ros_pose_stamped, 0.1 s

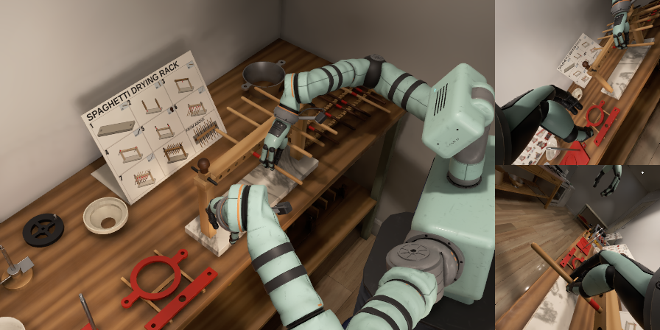R 483 -5 246, -1 11 -99, 25 96 10, 6, tips 12 31 105, 17 50 106, 3 49 107. L 440 332 386, 0 0 -100, -87 50 0, 35, tips 12 -16 105, 18 -63 105, 4 -63 105. Base. Camera 115 905 1250, 30 -63 -72, -90 -44 1
right_pose: {position: {x: 0.4834, y: -0.0049, z: 0.2460}, orientation: {x: -0.123, y: -0.991, z: -0.052, w: 0.013}}
right_gripper: {position: 0.0057}
right_thumb: {thumb_x: 0.0122, thumb_y: 0.0313, thumb_z: 0.1052}
right_index: {index_x: 0.0174, index_y: 0.0500, index_z: 0.1064}
right_middle: {middle_x: 0.0028, middle_y: 0.0492, middle_z: 0.1066}
left_pose: {position: {x: 0.4400, y: 0.3317, z: 0.3858}, orientation: {x: 0.501, y: -0.865, z: 0.001, w: 0.002}}
left_gripper: {position: 0.0346}
left_thumb: {thumb_x: 0.0122, thumb_y: -0.0156, thumb_z: 0.1047}
left_index: {index_x: 0.0178, index_y: -0.0627, index_z: 0.1053}
left_middle: {middle_x: 0.0035, middle_y: -0.0629, middle_z: 0.1052}
base: {forward: 0.0000, left: 0.0000, turn_left: 0.000}

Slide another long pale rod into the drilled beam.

right_pose: {position: {x: 0.4985, y: -0.0093, z: 0.2455}, orientation: {x: -0.124, y: -0.991, z: -0.053, w: 0.013}}
right_gripper: {position: 0.0000}
right_thumb: {thumb_x: 0.0125, thumb_y: 0.0393, thumb_z: 0.1030}
right_index: {index_x: 0.0175, index_y: 0.0481, index_z: 0.1055}
right_middle: {middle_x: 0.0032, middle_y: 0.0440, middle_z: 0.1042}
left_gripper: {position: 0.0344}
left_thumb: {thumb_x: 0.0124, thumb_y: -0.0148, thumb_z: 0.1044}
left_index: {index_x: 0.0183, index_y: -0.0634, index_z: 0.1057}
left_middle: {middle_x: 0.0029, middle_y: -0.0630, middle_z: 0.1058}
base: {forward: 0.0000, left: -0.0001, turn_left: 0.000}
